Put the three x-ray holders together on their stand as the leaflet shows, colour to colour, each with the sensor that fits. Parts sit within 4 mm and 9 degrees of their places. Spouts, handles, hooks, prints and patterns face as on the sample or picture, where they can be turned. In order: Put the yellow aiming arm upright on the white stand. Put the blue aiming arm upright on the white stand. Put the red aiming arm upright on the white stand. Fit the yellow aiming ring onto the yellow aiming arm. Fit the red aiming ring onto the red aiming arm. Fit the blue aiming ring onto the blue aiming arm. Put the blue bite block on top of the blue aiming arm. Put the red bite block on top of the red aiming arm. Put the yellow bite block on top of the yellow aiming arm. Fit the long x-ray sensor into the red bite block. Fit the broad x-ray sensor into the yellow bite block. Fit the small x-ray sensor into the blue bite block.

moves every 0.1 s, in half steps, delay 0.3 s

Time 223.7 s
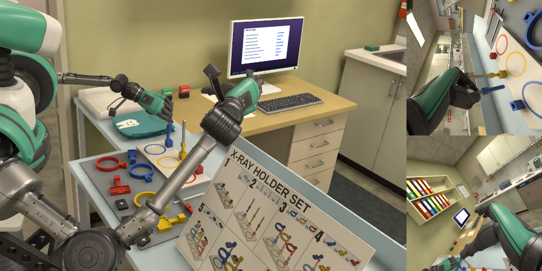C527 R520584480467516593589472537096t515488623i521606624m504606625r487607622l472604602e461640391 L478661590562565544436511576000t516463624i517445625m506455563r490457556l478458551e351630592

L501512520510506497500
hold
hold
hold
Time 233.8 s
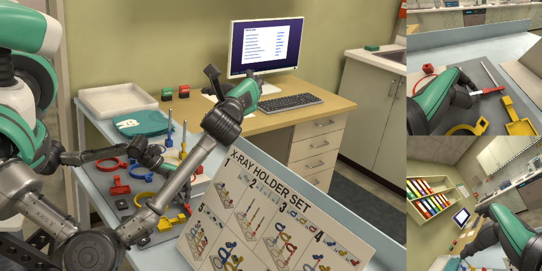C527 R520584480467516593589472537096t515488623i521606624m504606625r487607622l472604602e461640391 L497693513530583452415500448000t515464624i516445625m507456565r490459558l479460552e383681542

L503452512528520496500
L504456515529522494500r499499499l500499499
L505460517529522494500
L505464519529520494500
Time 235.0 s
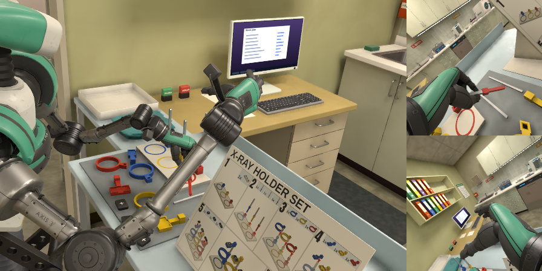C527 R520584480467516593589472537096t515488623i521606624m504606625r487607622l472604602e461640391 L500670524527596494404527493000t515464624i516445626m507455563r490458556l478458551e397672560

L505484526529520492500
L505486526529522494500
L506486528529522494500
L506488528529522494500
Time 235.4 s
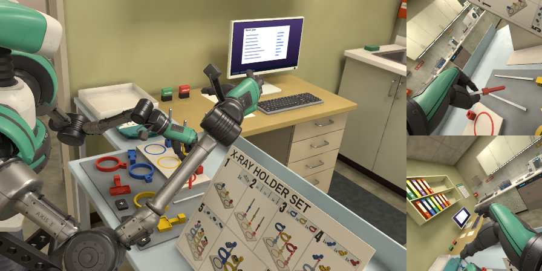C527 R520584480467516593589472537096t515488623i521606624m504606625r487607622l472604602e461640391 L501667530532594510406531514000t515464624i516445626m507455563r490458556l478458551e398667567

L506488528529522492500e492468538
L504490530529522492500
L504492530529522492500
L504494530529522494500
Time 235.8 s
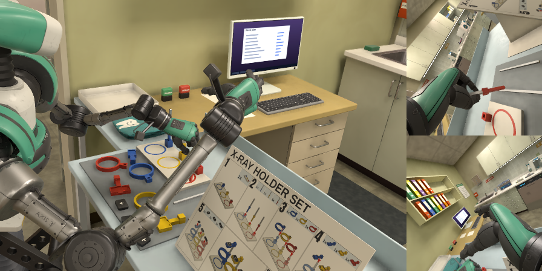C527 R520584480467516593589472537096t515488623i521606624m504606625r487607622l472604602e461640391 L503664536539589524411529536000t515464624i516445626m507455563r490458556l478458551e397662574

L505494532529522494500
L507494533529522492500
L505496534529522492500
L506498536529522492500t503488496i502511496r500499500
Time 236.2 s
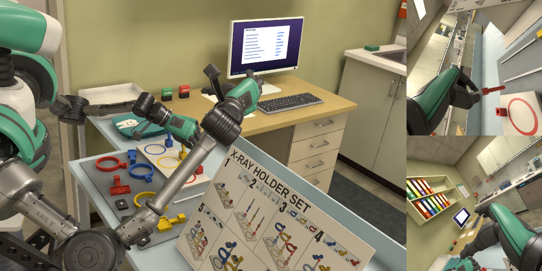C527 R520584480467516593589472537096t515488623i521606624m504606625r487607622l472604602e461640391 L504662542548580536420523555000t515464624i516445626m507455563r490458556l478458551e395655581

L506502536529524492500
L505506534527522493500
L505508532523518494500
L504512524519516495500
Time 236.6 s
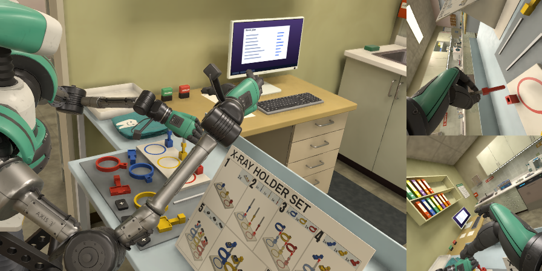C527 R520584480467516593589472537096t515488623i521606624m504606625r487607622l472604602e461640391 L506661550559568543432514572000t515464624i517445626m507455563r490457556l478458551e391649587

L502514514516512498500
L500512506510508499500
L499506502504504499500
hold
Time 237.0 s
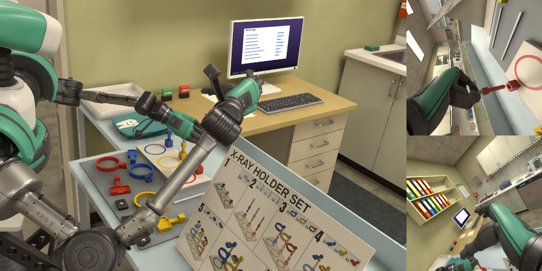C527 R520584480467517593589472537096t515488623i521606624m504606625r487607622l472604602e461640391 L507663556568558545442504582000t516464624i517445626m507455563r490457556l478458550e387643591

hold
hold
L500500500497498497500
L500502500493498491500
L500504500494498493500
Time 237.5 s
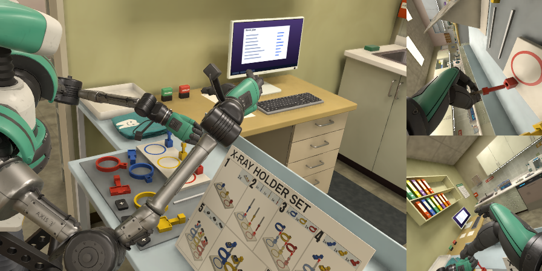C527 R520584480467517593589472537096t515488623i521606624m504606625r487607622l472604602e461640391 L507664556569556545444502583000t516464624i517445626m507455563r490457556l478458550e387642592

L500506500
L500508500
L500512500
L500516500
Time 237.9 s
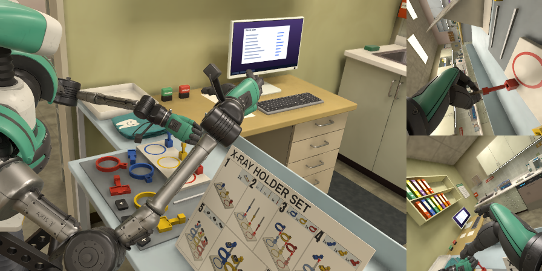C527 R520584480467517593589472537096t515488623i521606624m504606625r487607622l472604602e461640391 L507665556571555544443506582000t516464624i517445626m507455563r490457556l478458550e385643592

L500518500
L498522501
L498524499
L499522498
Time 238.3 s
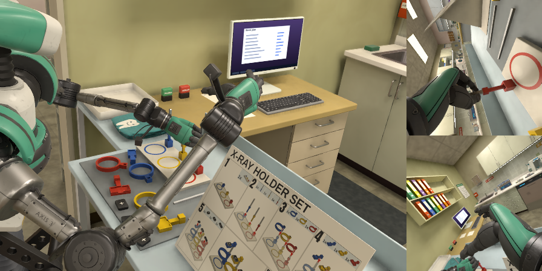C527 R520584480467516593589472537096t515488623i521606624m504606625r487607622l472604602e461640391 L507668556571555544443506582000t516464624i517445626m507455563r490457556l478458550e385644591

L500516500
L500510500
L500506500
hold
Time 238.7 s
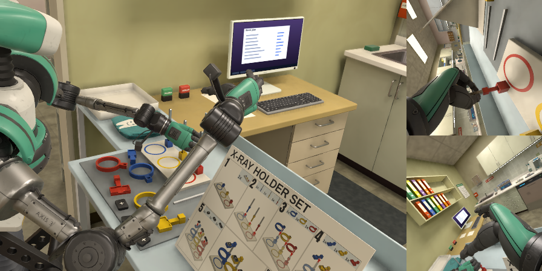C527 R520584480467517593589472537096t515488623i521606624m504606625r487607622l472604602e461640391 L507673556571555544443507582000t516464624i517445626m507455563r490457556l478458550e384646590

hold
L500500500t502491497i501508497
Lt500497499i500503499
L502498499t500501500i500499500
L499498498t500501500i500499500
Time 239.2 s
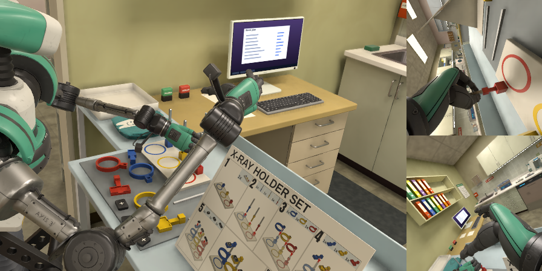C527 R520584480467516593589472537096t515488623i521606624m504606625r487607622l472604602e461640391 L507674556571555544443507582000t516464624i517445626m507455563r490457556l478458550e384647590

L488492493t500502500i500499500
L475486484t501502500i500498500
L465474477t500506500i499493500m500500502r500501501l500501501
L458464474t500506500i499491499m500501505r500501502l501503503
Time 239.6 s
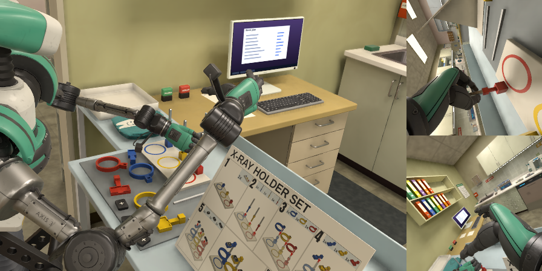C527 R520584480467516593589472537096t515488623i521606624m504606625r487607622l472604602e461640391 L507674556571555544443506582001t515465624i517443626m507455563r490457556l478458550e384647590

L457458472m500501504r500502506l500501504
L460462474i499497500m500502505r500501504l501502504
L467474478m500502504r500501507l501501505
L474488482m500501504
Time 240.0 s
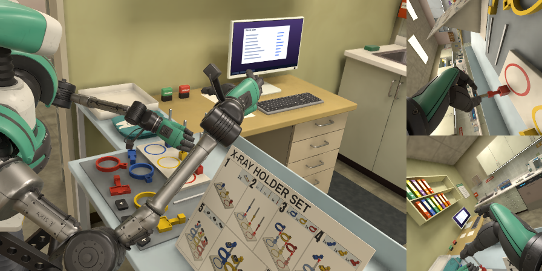C527 R520584480467516593589472537096t515488623i521606624m504606625r487607622l472604602e461640391 L500668551571555544444507582010t515471624i516436625m507456567r490458558l478460553e380645591

L485496490r500501503l500499503
Lr500500501l500500502
Lm499499501r500500501
Lm499499501
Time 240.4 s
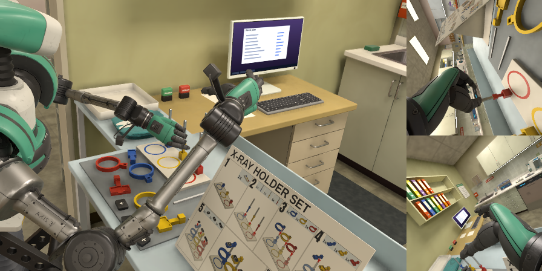C527 R520584480467516593589472537096t515488623i521606624m504606625r487607622l472604602e461640392 L493663547571555544443506582011t515472624i515434626m507458572r490460565l479461558e377642593

hold
Lt500502501i500497501m500500503
Lt499512502i500486502m500500514
Lt500526502i502475501m499485537
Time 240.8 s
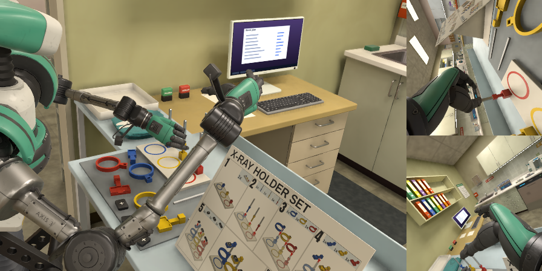C527 R520584480467516593589472537096t515488623i521606624m504606625r487607622l472604602e461640391 L493663547571555544443506582011t515472624i515434626m506457573r490460566l478461560e377642593

Lt500533499i506470499m498454547
Lt501527496i505477497m500445533
L500498500t500515497i506487497m502456513
Lm502476501
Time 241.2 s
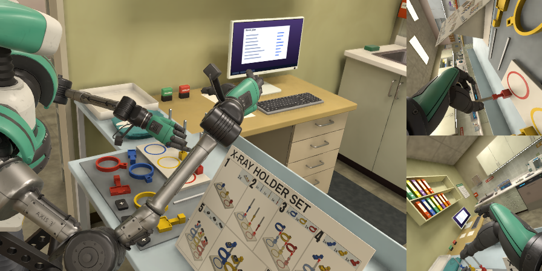C527 R520584480467517593589472537096t515488623i521606624m504606625r487607622l472604602e461640391 L493663547571555544443506582044t515491627i516413628m505451603r490460566l478461560e377642593

hold
Li501497499m500496499
L499500498t500492501i500502500m500503499
L497502490500504506500t500486501i500508500m500509500
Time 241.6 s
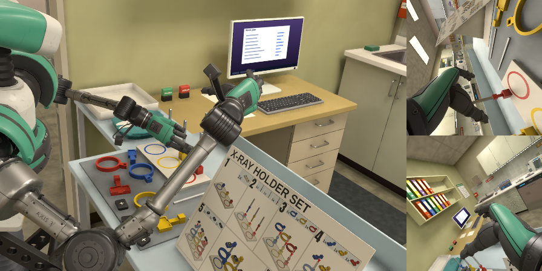C527 R520584480467517593589472537096t515488623i521606624m504606625r487607622l472604602e461640391 L493663547571555544443506582096t515512623i523397625m506396626r490460566l478461560e377642593

L495506481499510513500t500485501i500510500m500512500
L493506473501514518500t500487500i500508499m500513500
L493506467500518523500t500487500i500509499m500512500
L492504463499520527500t500486500i500511500m500512500
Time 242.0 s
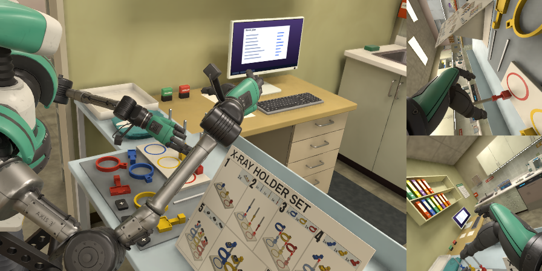C527 R520584480467517593589472537096t515488623i521606624m504606625r487607622l472604602e461640391 L492664545570557543445505583084t515501624i523404626m506400625r490460566l478461560e377641593

L491504461498522532500t500487500i500512500m500512500
L491504461498524532500t500491500i500512500m500512500
L492504463498524532500t500498500i500511500m500510500
L492504465498524532500t500499500i500505500m500505500
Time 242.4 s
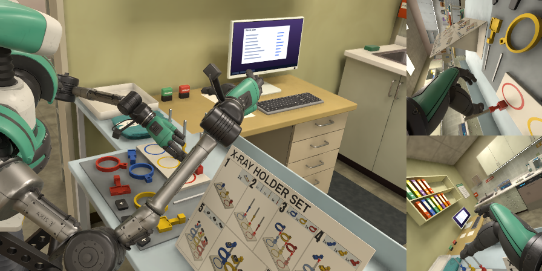C527 R520584480467517593589472537096t515488623i521606624m504606625r487607622l472604602e461640391 L490666538564569534456496590053t515485624i523416625m506417625r490460566l478461560e383640593

L492502465498524532500t500501500i501500500m500501500
L492504465498524532500t500494499i500502499m500502499r500500499l501500499
L495504466500522531500t500498500i500502500m500502500r501500500l501500500
L495506466500522531500t500498500r500500499
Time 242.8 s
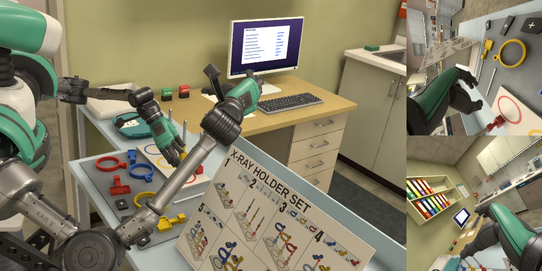C527 R520584480467517593589472537096t515488623i521606624m504606625r487607622l472604602e461640391 L488667530551582524474488596037t515479624i523428625m506428625r490460566l478461560e393641591

L495506466498524532500t500495499i500503500m500503500r500500498l500499499
L495508468498524532500t500501500i501500500m500500501r499500500l500499500
L495508468500522531500i500499500m500499500r500500501l500500501
L495510466500522531500i500499500
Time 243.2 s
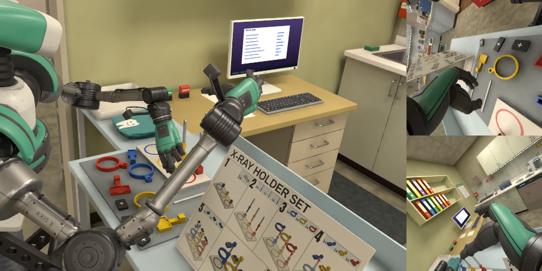C527 R520584480467517593589472537096t515488623i521606624m504606625r487607622l472604602e461640391 L486669523535592516494485599032t515476624i524429625m506429625r490460566l479461559e405643586

L495514466500522529500
L497516468500522529500
L495520468500524531500
L495524468498524532500
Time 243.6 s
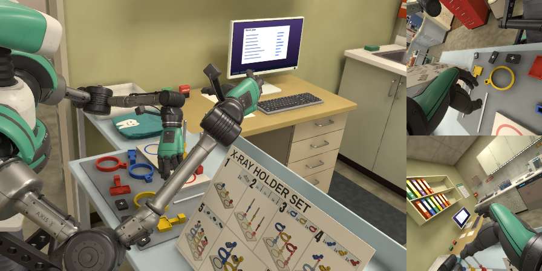C527 R520584480467517593589472537096t515488623i521606624m504606625r487607622l472604602e461640391 L485671516515598512514486598033t515477624i524429625m506429625r490460566l479461560e417643578

L496528470498522530500
L497532476499520527500
L499532482500518523500
L501530489500514516500
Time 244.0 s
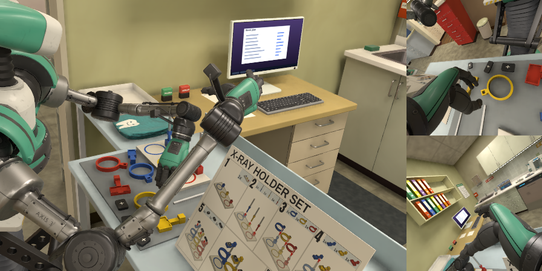C527 R520584480467517593589472537096t515488623i521606624m504606625r487607622l472604602e461640391 L483676509494599510533493594033t515477624i524429625m506429625r490460566l479461560e427644568

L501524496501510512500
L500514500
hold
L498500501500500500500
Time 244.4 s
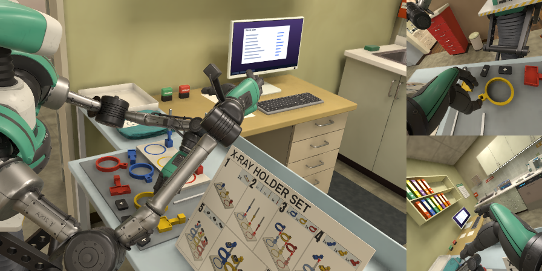C527 R520584480467517593589472537096t515488623i521606624m504606625r487607622l472604602e461640391 L483682506480597511545499589033t515477624i524429625m506429625r490460566l479461560e434644558

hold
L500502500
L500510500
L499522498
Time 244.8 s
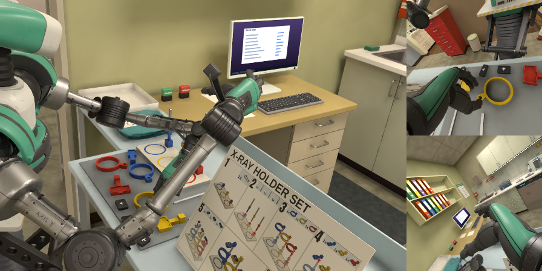C527 R520584480467517593589472537096t515488623i521606624m504606625r487607622l472604602e461640391 L483683506479597512546499589033t515477624i524429625m506429625r490460566l479461560e434644557

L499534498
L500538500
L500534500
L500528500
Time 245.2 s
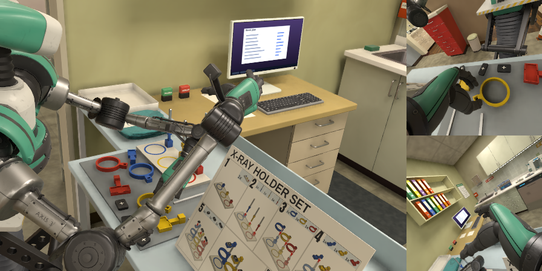C527 R520584480467516593589472537096t515488623i521606624m504606625r487607622l472604602e461640391 L483687506478597512546500589033t515477624i524429625m506429625r490460566l479461560e434645556

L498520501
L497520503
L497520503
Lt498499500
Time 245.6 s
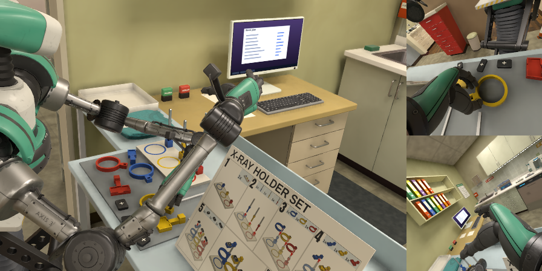C527 R520584480467517593589472537096t515488623i521606624m504606625r487607622l472604602e461640391 L483692505479597512546499589033t516477624i524429625m506429625r490460566l479461560e434646555

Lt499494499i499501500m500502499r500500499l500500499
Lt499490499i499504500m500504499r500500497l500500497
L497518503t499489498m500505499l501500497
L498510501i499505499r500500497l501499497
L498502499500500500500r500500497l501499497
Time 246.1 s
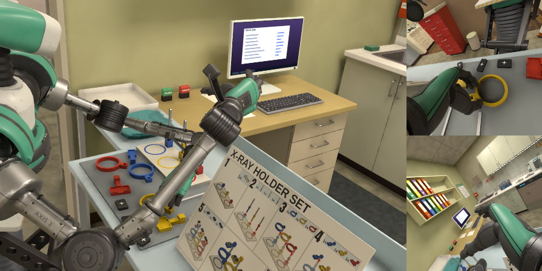C527 R519584480467516593589472537096t515488623i521606624m504606625r487607622l472604602e461640391 L483692505479597512546499589033t516478624i524430625m506430624r490460565l479461559e434646555

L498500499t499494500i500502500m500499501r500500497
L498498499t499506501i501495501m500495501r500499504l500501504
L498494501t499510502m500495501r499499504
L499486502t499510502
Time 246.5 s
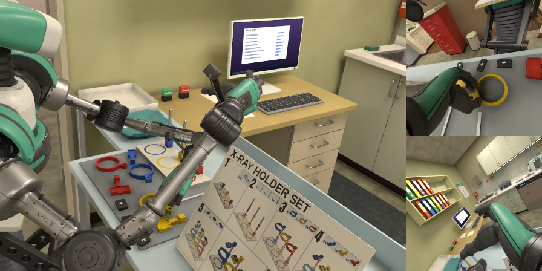C527 R520584480467516593589472537096t515488623i521606624m504606625r487607622l472604602e461640392 L483692505479597512547499588021t516470623i523434624m506434624r490460561l479460555e434646555

L501464502t500503500r500500502l500500501
L500448500t500499500e507480511
L499450498e510472514
L499464498e509472512
